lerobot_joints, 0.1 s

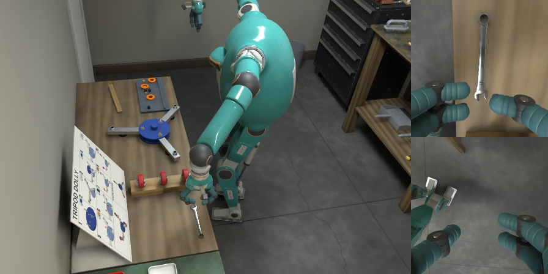R joints 70 96 -41 131 -69 96 -62, 307 -310 210, 0 0 -100, 47 -88 0, 40, tips 0 -29 145, 12 28 146, -12 28 146. L joints 47 116 -97 58 -34 65 -43, 133 795 89, 0 -2 -100, 95 32 -1, 18, tips 0 18 130, 12 -17 131, -12 -17 131. Torso joints 484. Base. Camera 46 1694 1187, 6 -75 -66, -99 -13 5
{"right_j1.pos": 70.2, "right_j2.pos": 96.4, "right_j3.pos": -41.2, "right_j4.pos": 130.8, "right_j5.pos": -68.9, "right_j6.pos": 95.5, "right_j7.pos": -62.2, "right_grip.pos": 31, "right_thumb_x.pos": 0.0, "right_thumb_y.pos": -29.0, "right_thumb_z.pos": 145.3, "right_index_x.pos": 11.5, "right_index_y.pos": 27.7, "right_index_z.pos": 146.5, "right_middle_x.pos": -11.5, "right_middle_y.pos": 27.7, "right_middle_z.pos": 146.3, "left_j1.pos": 46.8, "left_j2.pos": 116.1, "left_j3.pos": -97.0, "left_j4.pos": 58.3, "left_j5.pos": -33.6, "left_j6.pos": 65.4, "left_j7.pos": -43.4, "left_grip.pos": 15, "left_thumb_x.pos": 0.0, "left_thumb_y.pos": 18.4, "left_thumb_z.pos": 129.5, "left_index_x.pos": 11.5, "left_index_y.pos": -17.0, "left_index_z.pos": 130.6, "left_middle_x.pos": -11.5, "left_middle_y.pos": -17.0, "left_middle_z.pos": 130.6, "t1.pos": 483.7, "forward.pos": 0.0, "left.pos": 0.0, "turn_left.pos": 0.0}

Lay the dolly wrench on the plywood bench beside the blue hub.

{"right_j1.pos": 70.1, "right_j2.pos": 96.5, "right_j3.pos": -41.2, "right_j4.pos": 130.8, "right_j5.pos": -68.9, "right_j6.pos": 95.5, "right_j7.pos": -62.2, "right_grip.pos": 31, "right_thumb_x.pos": 0.0, "right_thumb_y.pos": -29.1, "right_thumb_z.pos": 145.2, "right_index_x.pos": 11.5, "right_index_y.pos": 27.5, "right_index_z.pos": 146.4, "right_middle_x.pos": -11.5, "right_middle_y.pos": 28.3, "right_middle_z.pos": 146.3, "left_j1.pos": 44.7, "left_j2.pos": 112.4, "left_j3.pos": -100.5, "left_j4.pos": 56.4, "left_j5.pos": -28.7, "left_j6.pos": 61.4, "left_j7.pos": -46.3, "left_grip.pos": 14, "left_thumb_x.pos": 0.0, "left_thumb_y.pos": 18.1, "left_thumb_z.pos": 129.7, "left_index_x.pos": 11.5, "left_index_y.pos": -16.6, "left_index_z.pos": 130.9, "left_middle_x.pos": -11.5, "left_middle_y.pos": -16.6, "left_middle_z.pos": 131.0, "t1.pos": 483.7, "forward.pos": 0.0, "left.pos": 0.0, "turn_left.pos": 0.0}
